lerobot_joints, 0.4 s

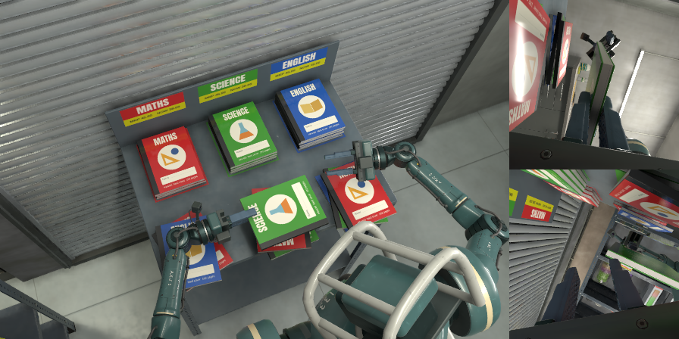R joints 25 47 -31 87 -46 56 57, 503 -172 1027, 27 95 -13, -79 15 -59, 36. L joints 26 38 -39 85 -42 64 -5, 450 85 1010, 1 -100 1, -1 1 100, 12. Torso joints 485. Base. Camera -15 287 2302, 41 -18 -90, -37 -93 2
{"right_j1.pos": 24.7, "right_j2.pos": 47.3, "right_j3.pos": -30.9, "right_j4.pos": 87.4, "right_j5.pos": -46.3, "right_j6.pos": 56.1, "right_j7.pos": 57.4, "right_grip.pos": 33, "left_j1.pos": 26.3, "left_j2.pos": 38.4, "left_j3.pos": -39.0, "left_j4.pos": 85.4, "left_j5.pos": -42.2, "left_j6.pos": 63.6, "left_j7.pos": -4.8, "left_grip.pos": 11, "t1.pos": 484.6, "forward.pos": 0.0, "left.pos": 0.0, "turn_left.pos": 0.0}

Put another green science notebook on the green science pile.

{"right_j1.pos": 21.6, "right_j2.pos": 40.3, "right_j3.pos": -24.6, "right_j4.pos": 82.6, "right_j5.pos": -47.8, "right_j6.pos": 72.9, "right_j7.pos": 13.9, "right_grip.pos": 33, "left_j1.pos": 26.1, "left_j2.pos": 38.5, "left_j3.pos": -39.0, "left_j4.pos": 85.5, "left_j5.pos": -41.9, "left_j6.pos": 63.4, "left_j7.pos": -4.4, "left_grip.pos": 0, "t1.pos": 484.7, "forward.pos": 0.1, "left.pos": 0.0, "turn_left.pos": 0.0}
